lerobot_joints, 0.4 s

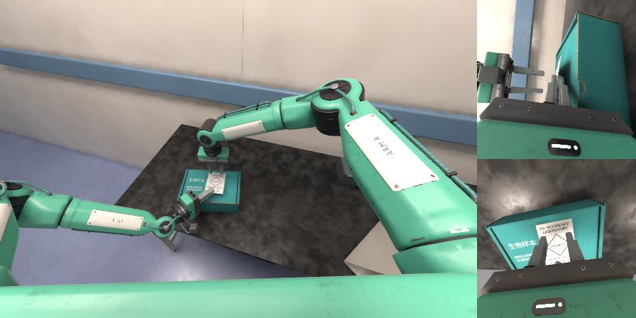R joints 92 0 -118 75 100 -64 78, 590 81 133, -1 0 -100, -9 -100 1, 35. L joints 64 47 -123 111 -73 -46 46, 508 101 105, 69 -71 -13, -10 9 -99, 0. Torso joints 741. Base. Head -1 49. Camera 134 0 729, 66 -2 -75, -3 -100 0
{"right_j1.pos": 92.1, "right_j2.pos": -0.2, "right_j3.pos": -118.2, "right_j4.pos": 75.4, "right_j5.pos": 100.3, "right_j6.pos": -63.6, "right_j7.pos": 77.9, "right_grip.pos": 32, "left_j1.pos": 64.3, "left_j2.pos": 47.2, "left_j3.pos": -123.4, "left_j4.pos": 111.5, "left_j5.pos": -73.0, "left_j6.pos": -46.3, "left_j7.pos": 45.7, "left_grip.pos": 0, "t1.pos": 741.4, "forward.pos": 0.0, "left.pos": 0.0, "turn_left.pos": 0.0, "pan.pos": -1.5, "tilt.pos": 48.7}

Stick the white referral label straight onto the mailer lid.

{"right_j1.pos": 89.8, "right_j2.pos": -0.4, "right_j3.pos": -118.7, "right_j4.pos": 74.1, "right_j5.pos": 98.9, "right_j6.pos": -62.3, "right_j7.pos": 77.1, "right_grip.pos": 32, "left_j1.pos": 64.4, "left_j2.pos": 47.2, "left_j3.pos": -123.4, "left_j4.pos": 111.5, "left_j5.pos": -73.0, "left_j6.pos": -46.3, "left_j7.pos": 45.7, "left_grip.pos": 0, "t1.pos": 741.4, "forward.pos": 0.0, "left.pos": 0.0, "turn_left.pos": 0.0, "pan.pos": -1.5, "tilt.pos": 48.7}
